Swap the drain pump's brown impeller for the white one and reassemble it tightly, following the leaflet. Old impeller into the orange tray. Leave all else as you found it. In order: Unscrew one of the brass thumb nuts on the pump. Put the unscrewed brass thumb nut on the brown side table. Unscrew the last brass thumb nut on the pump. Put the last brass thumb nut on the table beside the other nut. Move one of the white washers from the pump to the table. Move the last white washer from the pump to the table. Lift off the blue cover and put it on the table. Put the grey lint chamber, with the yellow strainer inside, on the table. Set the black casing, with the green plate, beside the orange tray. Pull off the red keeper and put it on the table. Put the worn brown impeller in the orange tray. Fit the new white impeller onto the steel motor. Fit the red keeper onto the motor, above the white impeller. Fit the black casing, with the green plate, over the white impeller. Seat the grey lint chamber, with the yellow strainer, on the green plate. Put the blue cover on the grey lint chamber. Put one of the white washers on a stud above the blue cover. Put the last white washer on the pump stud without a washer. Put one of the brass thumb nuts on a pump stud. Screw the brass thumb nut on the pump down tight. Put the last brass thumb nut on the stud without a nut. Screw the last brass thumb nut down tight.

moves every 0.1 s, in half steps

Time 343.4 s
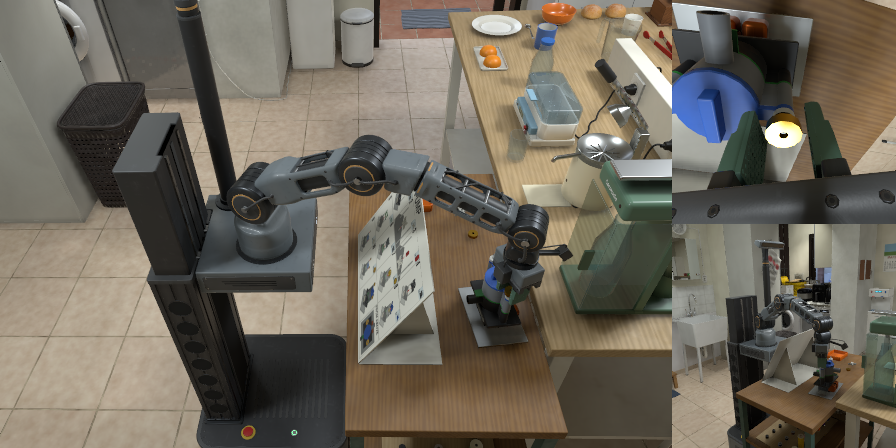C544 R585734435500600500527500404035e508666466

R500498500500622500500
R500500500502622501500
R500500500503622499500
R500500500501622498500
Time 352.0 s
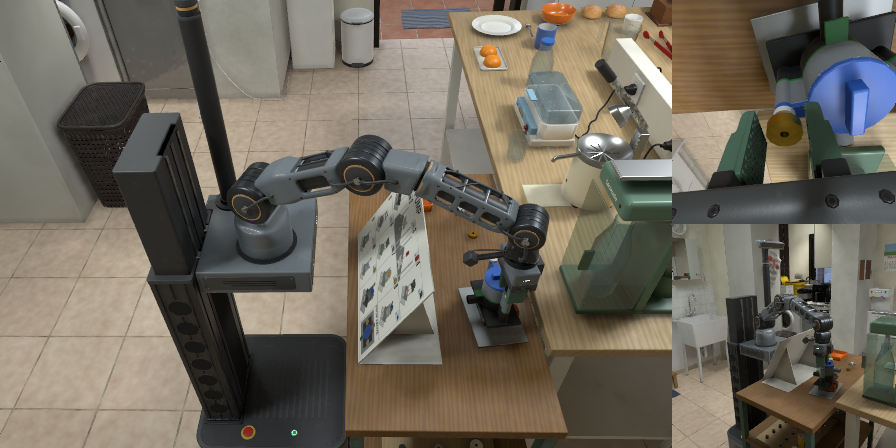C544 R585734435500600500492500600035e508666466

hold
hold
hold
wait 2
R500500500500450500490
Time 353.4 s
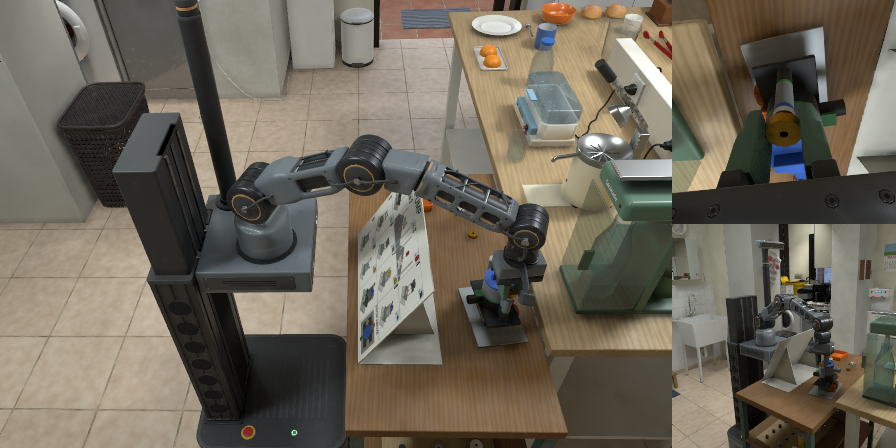C544 R585734436500600500402500481026e508665467

R500500500497378501500
R500500500499378502500
R500500500499378502500
R501500498499378502500
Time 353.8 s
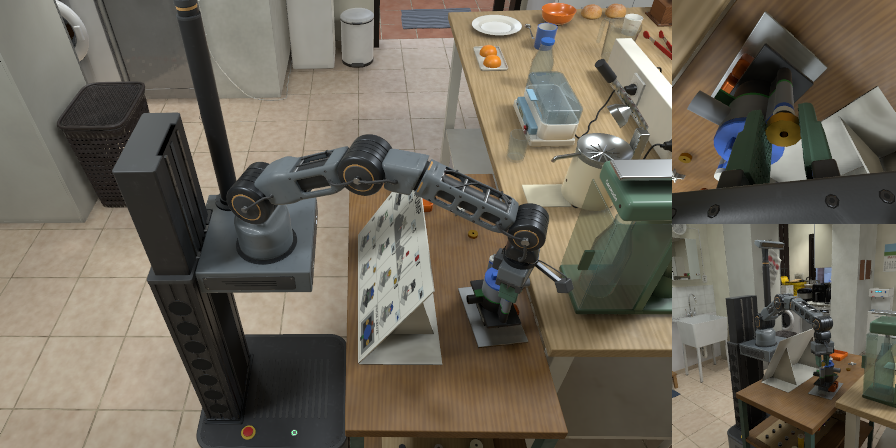C544 R585734436500600500453500411026e508666467

R501500498497378501500
R501500498498378499500
R500500500498378499500
R500500500498378499500
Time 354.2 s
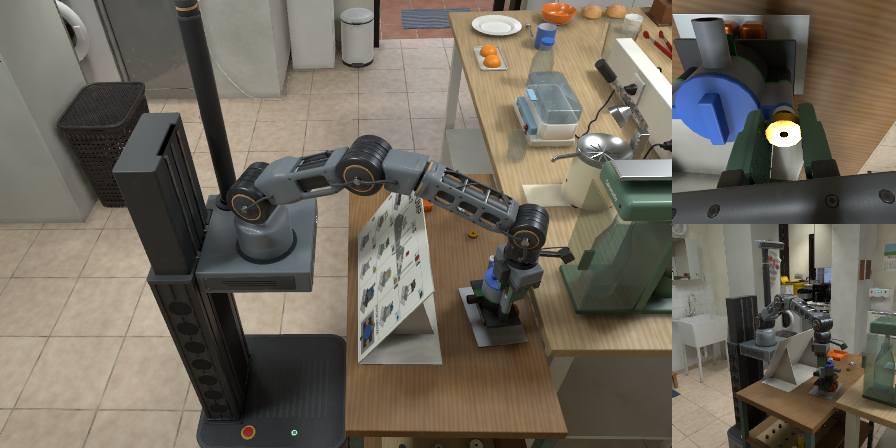C544 R585734435500600501540500408026e508666466

R500500500497378501500
R500500500497378501500
R500500500498376499500
R501500498500378500500
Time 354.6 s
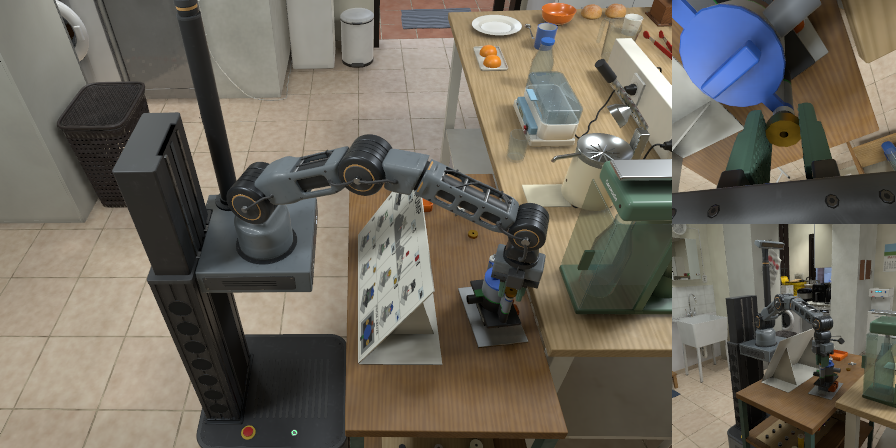C544 R585734436500600500597500474026e508665467

R501500498499378502500
R500498500497378501500
R500496500498386499500
R500496500500426500500
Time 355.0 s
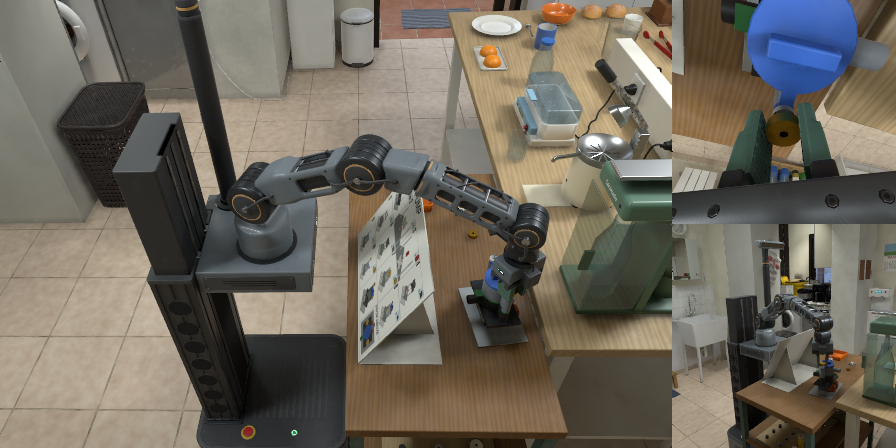C544 R585733435500600500582500557025e508665467

hold
hold
hold
R500474500
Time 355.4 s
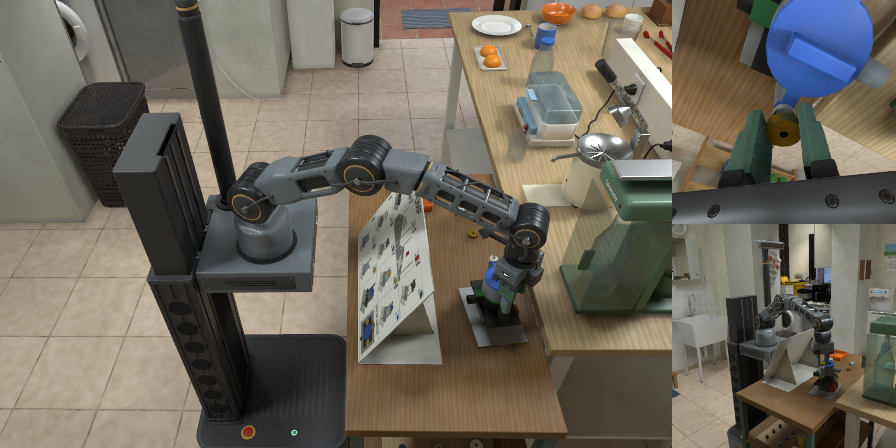C544 R585733435500600500575500566025e508666466

R502452504
R512448515500502500500
R524466529500504500500
R538494557500506500500
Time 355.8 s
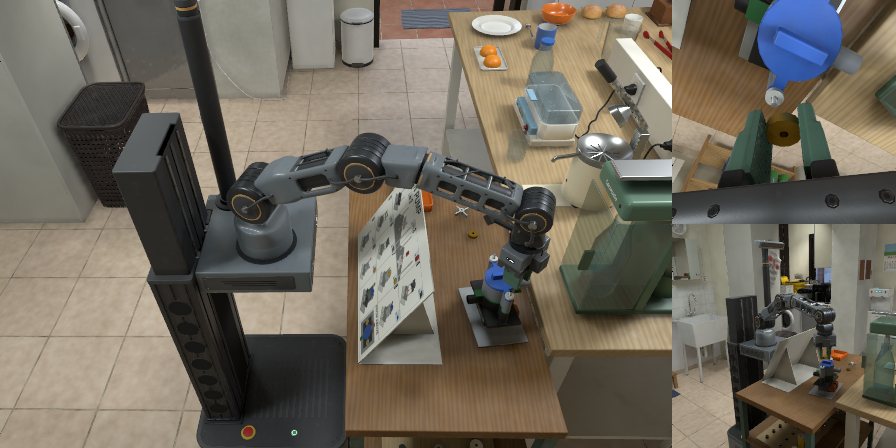C544 R588724438500600500576500565025e509666468

R541520585500508500500
R531544602500508500500
R517560605501508498500
R504566604501508498500
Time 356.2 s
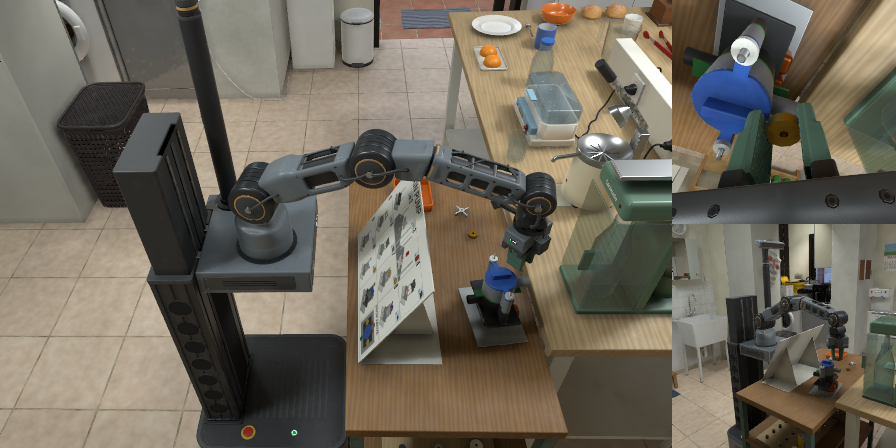C544 R594732458500600500579500561025e512668477

R495570603500508500500
R490572602500508500500
R490572600501508498500
R491572601503508499500
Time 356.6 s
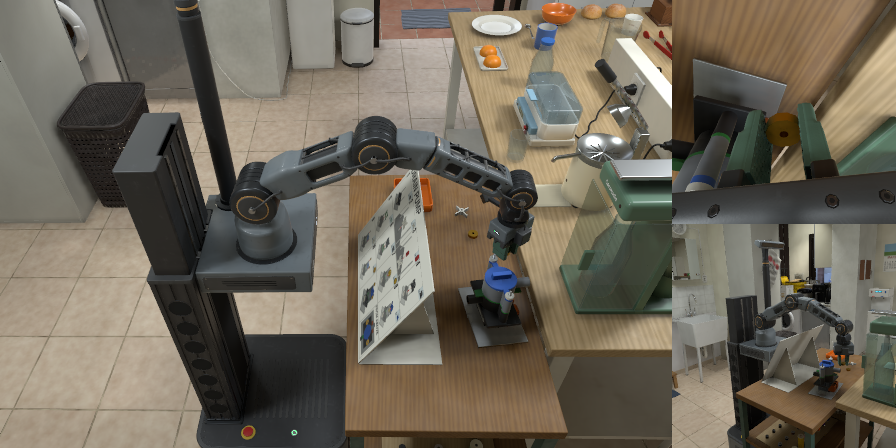C544 R593748479500600500583500556025e513667486

R491572601502506501500
R491570598500506500500
R491566591500508500500
R493558564
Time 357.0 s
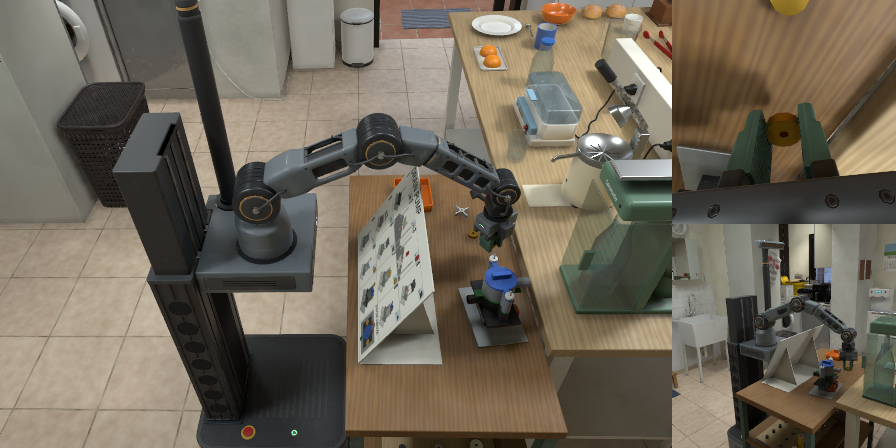C544 R591762500500600500586500551025e516672496

R498552534501504498500
R500538512
R499526502
R500512500
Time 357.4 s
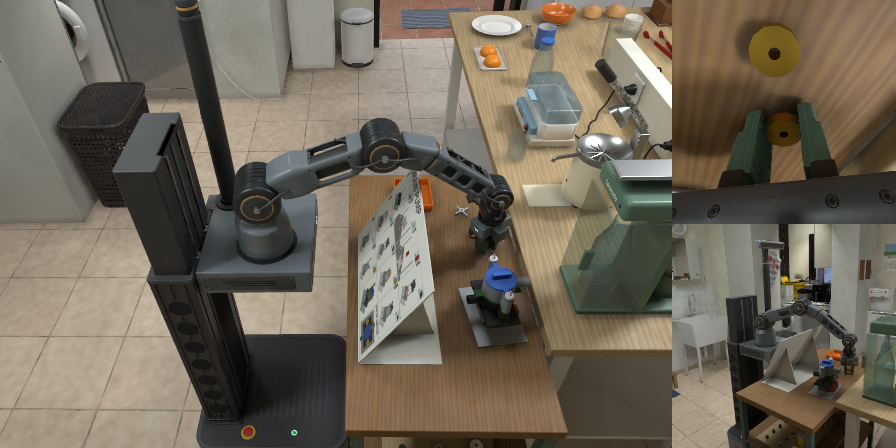C544 R590771505501600500587500550025e518677498

hold
hold
R500504500
R500508500
R500500500
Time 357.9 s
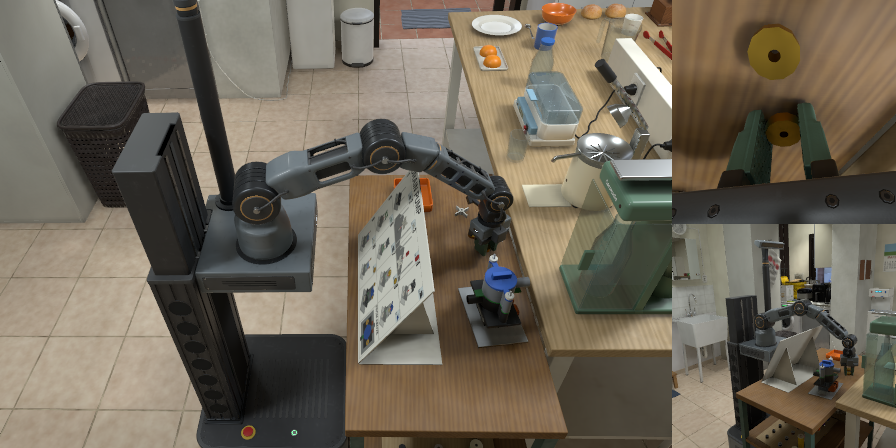C544 R590772505501600500587499550025e518677499

hold
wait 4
R500500500500500500513
hold
hold
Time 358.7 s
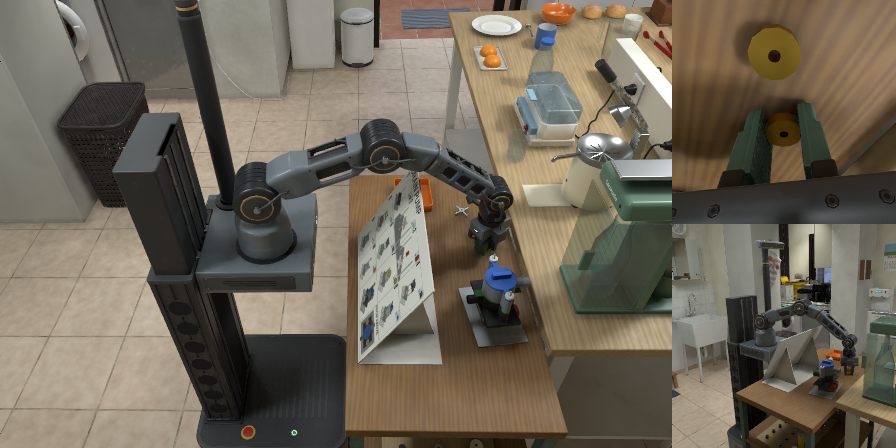C544 R590772505501600500587500550025e518677499

hold
hold
hold
hold
hold
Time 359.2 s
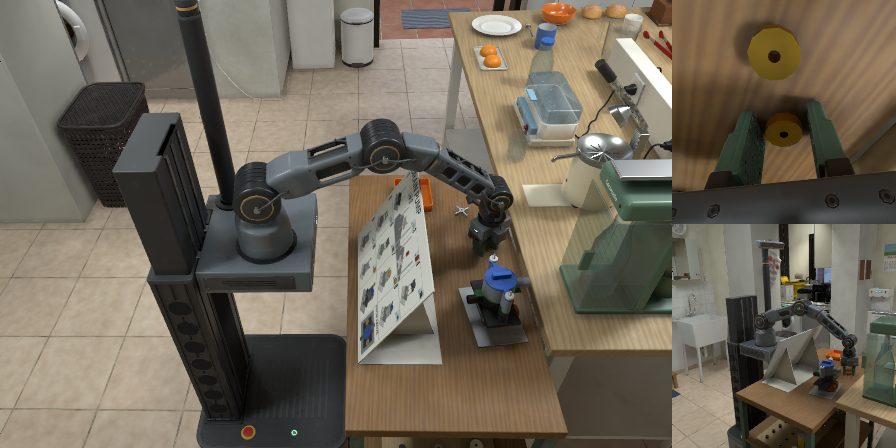C544 R590772505501600500587500550038e518677499

R501476498500502500492
R501448494
R505426473500506500500
R507416450501512503500
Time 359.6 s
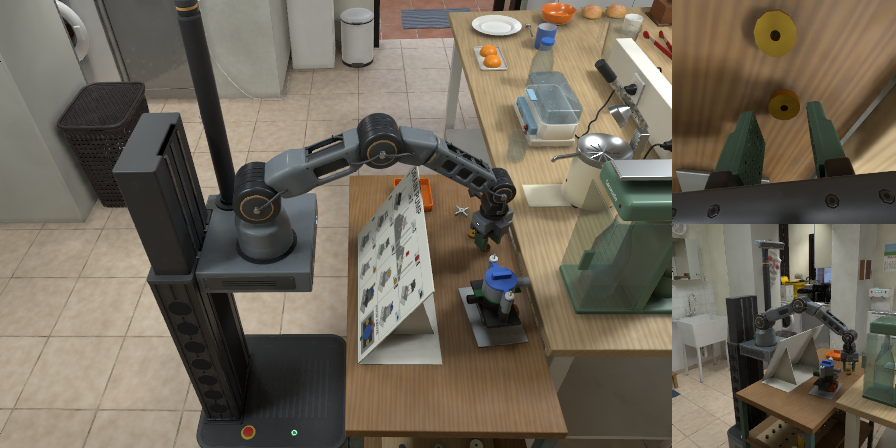C544 R591762503501600500588500548038e516672497

R515410431502514501500
R515408422500514500500
R516408418500514500500
R514410414499516502500
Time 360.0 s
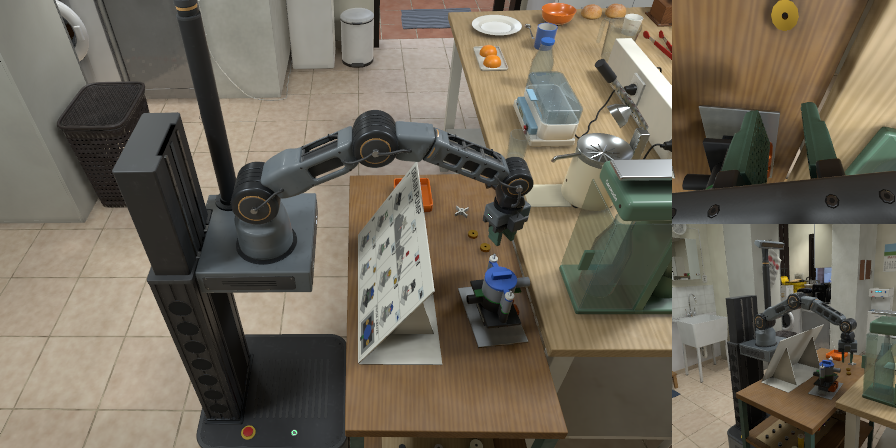C544 R594743487500600500592499538030e513666490

R508418408499516502500
R500428401500516500500
R490440395500516500500
R481454387500516500500
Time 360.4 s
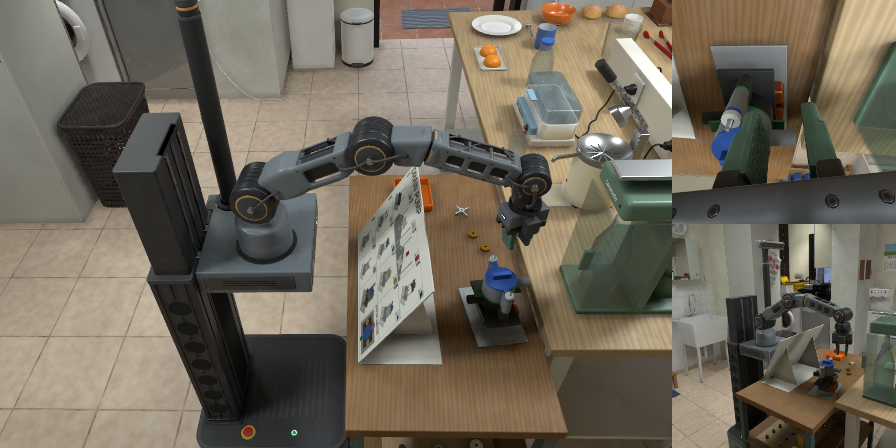C544 R594727466500600500596500527030e511665480

R473470384500516500500
R467484387500516500500
R465498401499514502500
R471510418497512501500
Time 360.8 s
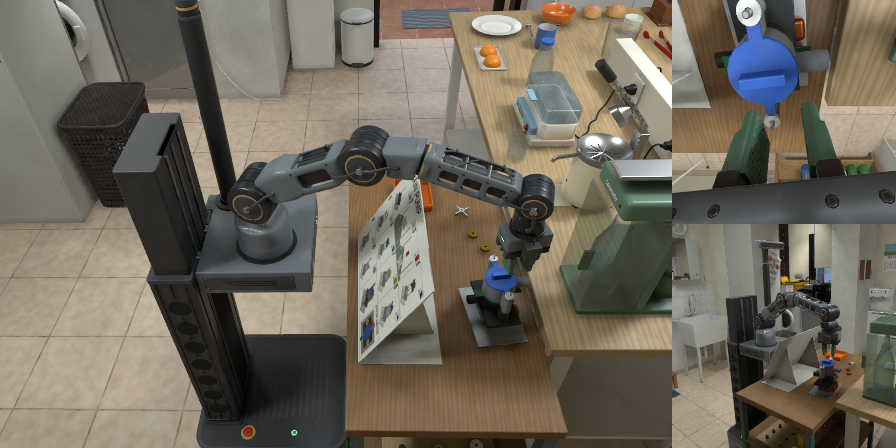C544 R588723443500600501599500516030e508663470

R483526447498510499500
R491536473500506500500
R497526493
R498510499
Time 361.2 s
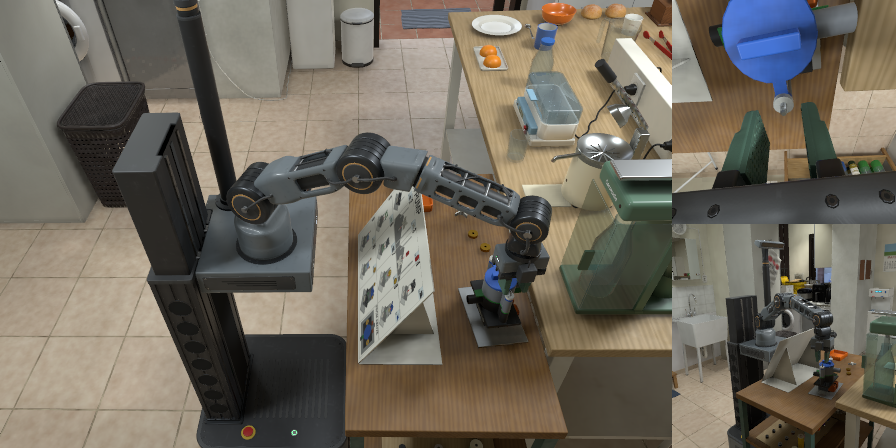C544 R585729435500600501599500511030e507665467

R500500500498502499500
hold
R502500501500500500500
hold
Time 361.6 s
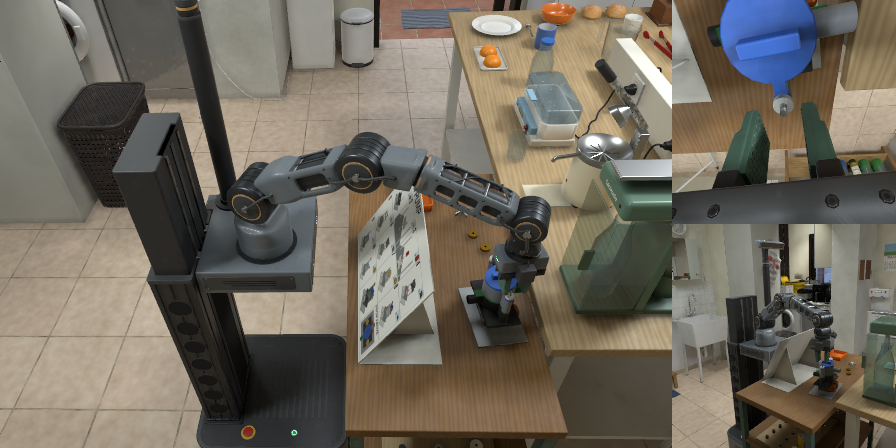C544 R585729436500600500599500511030e507664467

hold
R500516500
R498532499
R498538499
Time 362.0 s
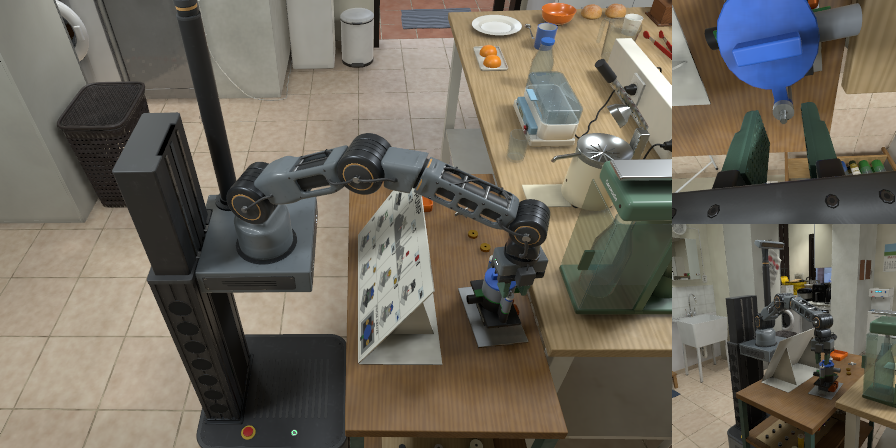C544 R585732436500600500599500511030e508665467

R500530500
R500518500
hold
hold
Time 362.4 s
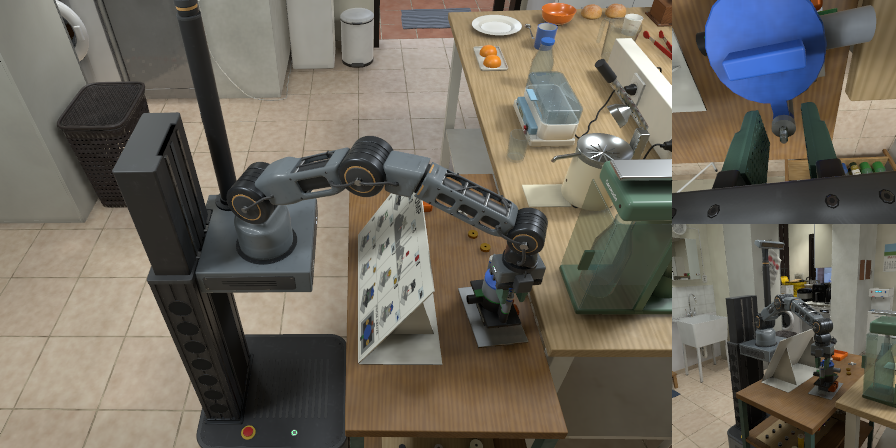C544 R585737435500600500599500511030e508666466

R500500500500500500470
hold
hold
hold
hold
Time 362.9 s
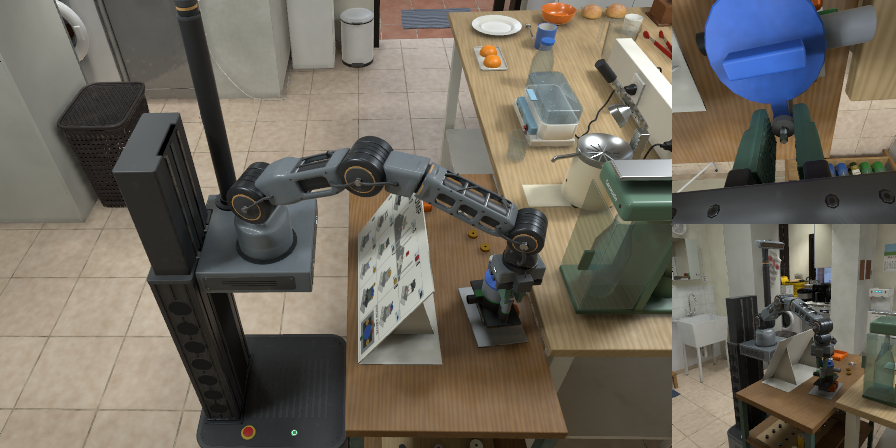C544 R585737435500600500599500511018e508666466

hold
hold
hold
R500476500
R500452500
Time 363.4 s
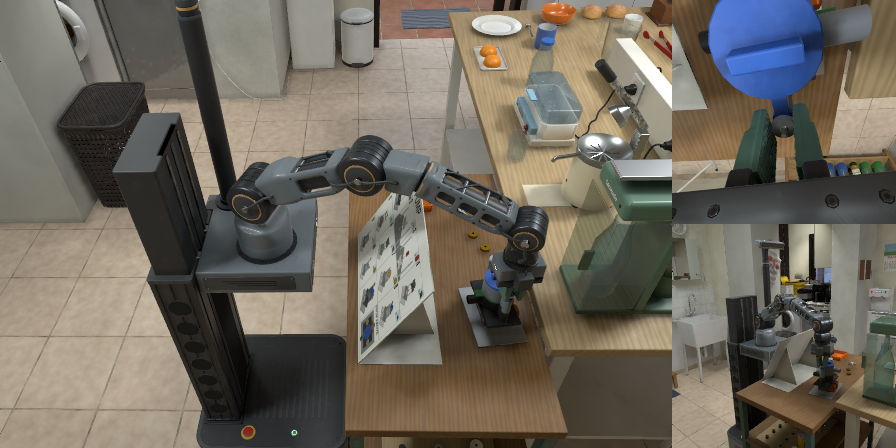C544 R585733435500600500599500511018e508666466

R499436502
R497440508500502500500
R497462527500510500500
R497488550500520500500
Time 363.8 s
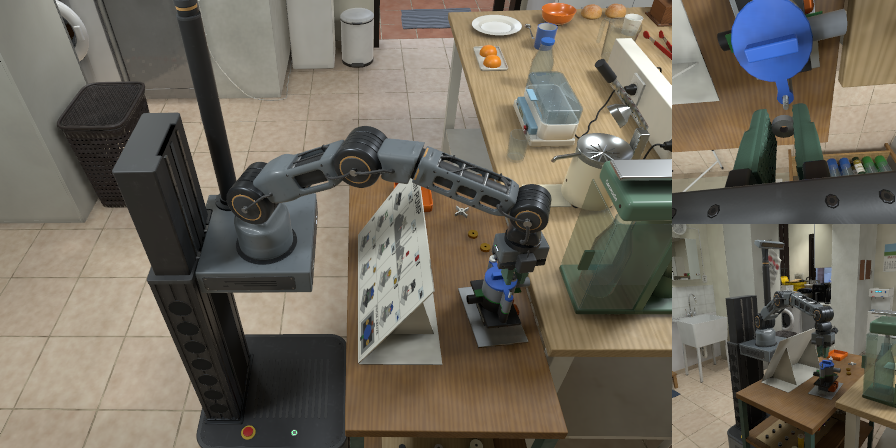C544 R585723439500600500600500506018e506662468

R494512581500532500500
R492526603502540501500
R490532614502544501500
R491532617502546501500
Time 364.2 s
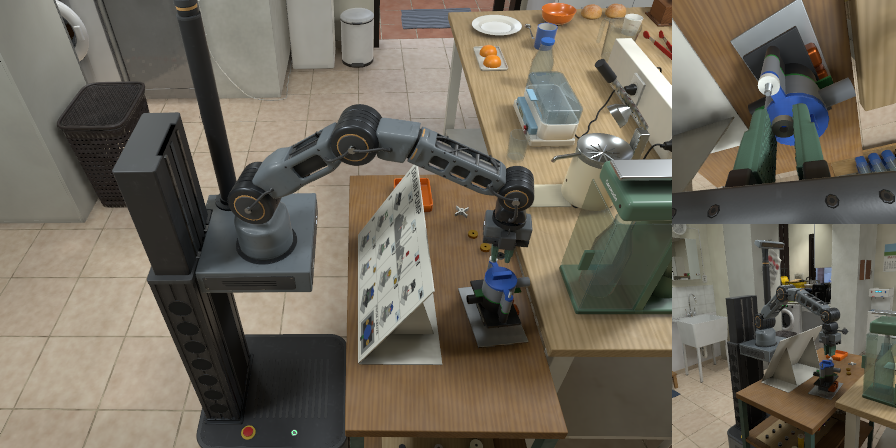C544 R583729461500600500597500477018e504655477

R490532619500546500500
R490534619501546498500
R493542613503544499500
R492556603502542501500
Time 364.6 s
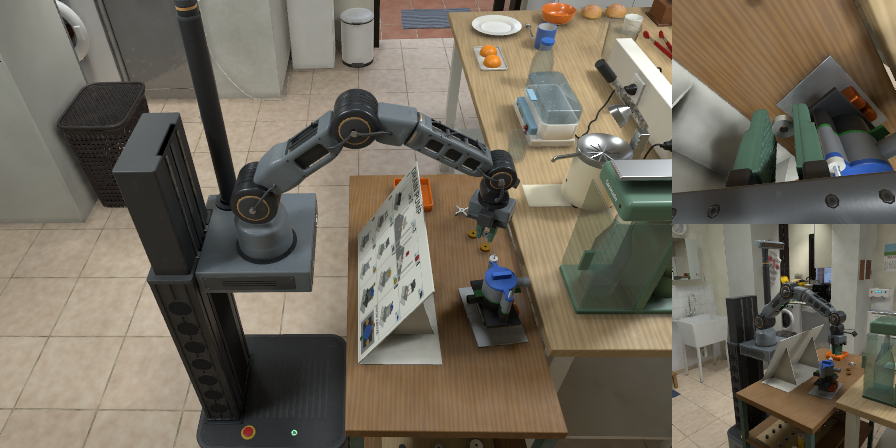C544 R581737485500600500584500446018e503652488

R493580583502534501500
R496598559500524500500
R500610531501512498500
R501612513501504498500
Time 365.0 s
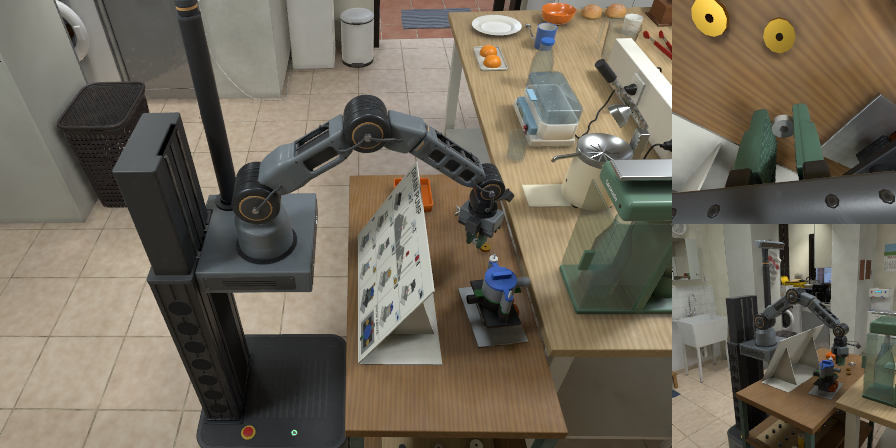C544 R580758496500600500575500434018e509659494

R499594502
R501566498
R501542498500500500500
R500526500
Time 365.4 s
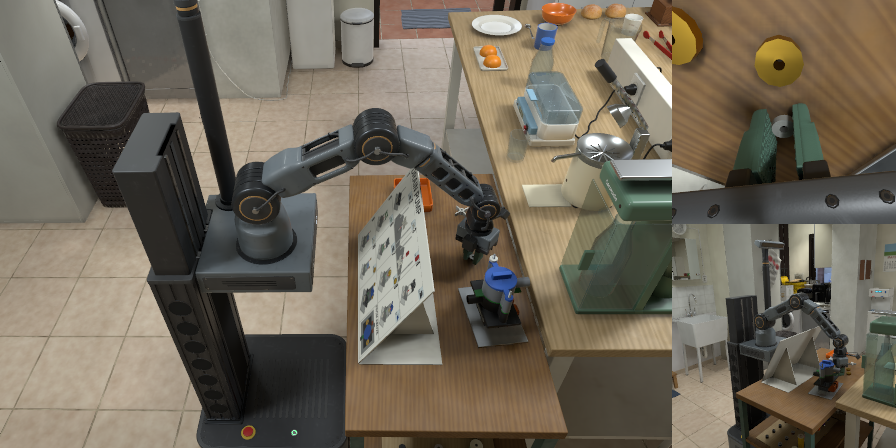C544 R580771496500600500575500434018e514667494

R500512500
hold
hold
R498502499500500500512
hold
